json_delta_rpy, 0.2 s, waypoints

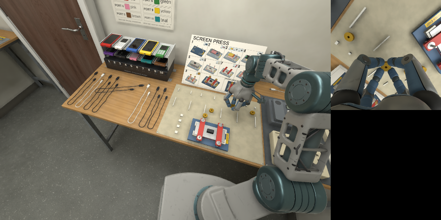R 551 -128 74, 0 -1 -100, 14 99 -1, 19, tips 0 -18 157, 19 0 157, 0 20 158, -20 0 158. Base. Camera 13 173 690, 59 8 -80, 13 -99 0

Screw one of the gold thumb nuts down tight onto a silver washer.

{"arm": {"position": {"x": -94.7, "y": 38.6, "z": 27.3}, "rotation": {"roll": 0.4, "pitch": 0.2, "yaw": 44.5}, "grip": 0.03, "thumb": {"thumb_x": 0.0, "thumb_y": 15.0, "thumb_z": -8.0}, "index": {"index_x": -19.4, "index_y": 0.0, "index_z": -10.5}, "middle": {"middle_x": 0.0, "middle_y": -23.4, "middle_z": -13.4}, "ring": {"ring_x": 22.5, "ring_y": 0.0, "ring_z": -12.5}}, "base": {"forward": 0.4, "left": 0.0, "turn_left": 0.0}}
